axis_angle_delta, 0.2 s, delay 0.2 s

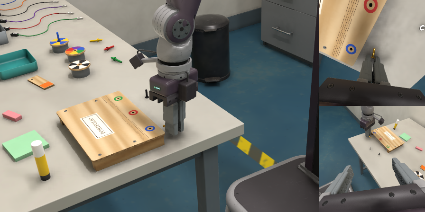R 354 -131 216, 47 66 -58, 88 -40 26, 94. L 532 178 21, 8 0 -100, -93 -36 -7, 9. Camera 868 920 543, -33 -80 -50, -90 43 -9

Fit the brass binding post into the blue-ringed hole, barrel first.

right position: 0.0 0.0 0.0; rotation: -0.46 -0.89 -0.02 0.1
left position: -0.3 -0.6 0.9; rotation: -0.07 0.05 1.00 34.2; gripper: 0.8
